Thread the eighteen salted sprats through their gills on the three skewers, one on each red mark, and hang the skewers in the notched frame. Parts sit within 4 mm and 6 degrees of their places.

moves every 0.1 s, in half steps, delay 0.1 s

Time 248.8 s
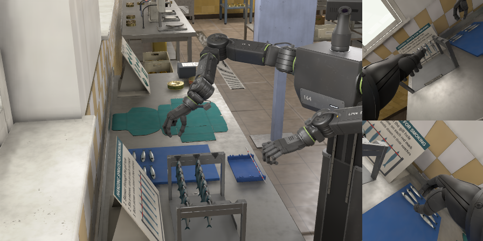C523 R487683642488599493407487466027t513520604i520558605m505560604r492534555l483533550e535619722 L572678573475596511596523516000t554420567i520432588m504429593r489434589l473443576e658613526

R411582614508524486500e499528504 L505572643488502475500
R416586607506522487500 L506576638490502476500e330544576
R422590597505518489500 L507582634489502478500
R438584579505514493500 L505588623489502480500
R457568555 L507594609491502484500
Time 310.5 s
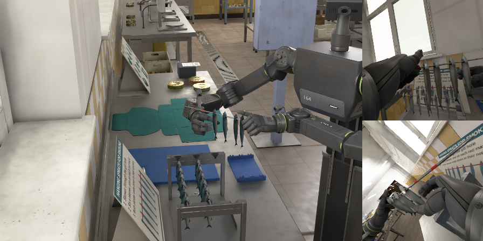C523 R523658606576497435435504424029t512519604i520560605m505560605r492533553l482533549e548670713 L543654583416554512551567555000t546416566i519461547m504463545r489465539l476464541e640648533

R468502532l500500501
R442504555r500500501
R419506575t500499501
R398508590502502501500
R391510597503502502500
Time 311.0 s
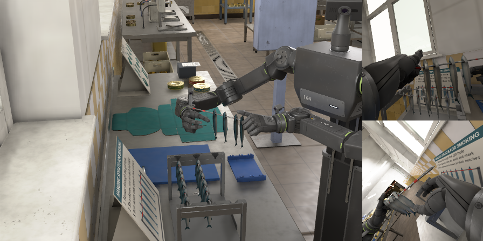C523 R513659615575497434435504424029t512518604i520560605m505560605r492533555l482533550e547669715 L543654583416554512551567555000t546416566i519461547m504463545r489465539l476464541e640648533

R396518586514506508500
R408528570525510513500e472458502
R424538547542518520500
R436546529553522525500
R445552520561526531500
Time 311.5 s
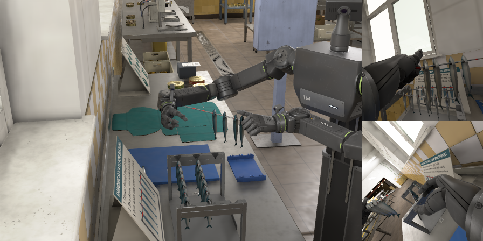C523 R493665629571512430429510430030t512518605i520560605m505560605r492533555l482533550e543662715 L542654583416554512551567555000t546416566i519461547m504463545r489465539l476464541e640648533

R449554513563526532500
R449554511565528533500
R448554508565528533500
R448556508565528533500
R449558506565528533500
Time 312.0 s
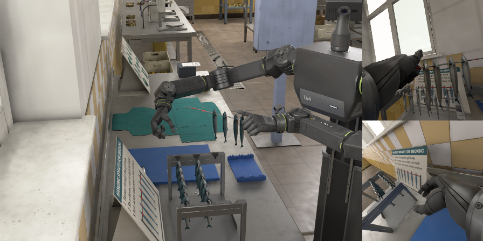C523 R480680632549559436414521453030t512518605i520560605m505560605r492533555l482533550e538652718 L543654583416554512551567555000t546416566i519461547m504463545r489465539l476464541e640648533

R451556504566528534500
R452556503566528534500
R450558502566528534500
R450558502565528533500
R448558501564528535500
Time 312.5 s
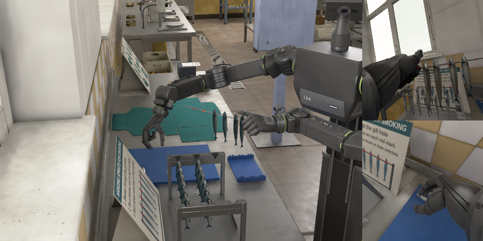C523 R470692633525588460404517477030t512518605i520560605m505560605r492533555l482533550e535649712 L543654583416554512551567555000t546416566i519461547m504463545r489465539l476464541e640648533

R451560500564526535500
R457564499557524530500
R467566499546520525500
R480560498532512517500
R491550499519508511500
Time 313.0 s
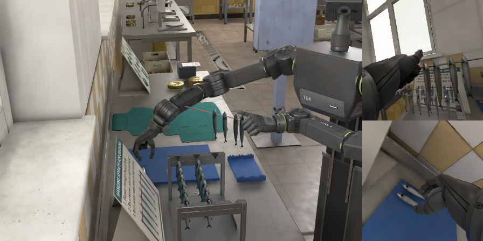C523 R460705635503600494400503497030t512518605i520560605m505560605r492533555l482533550e532652698 L543654583416554512551567555000t546416566i519461547m504463545r489465539l476464541e640648533

R500532500
hold
hold
hold
hold
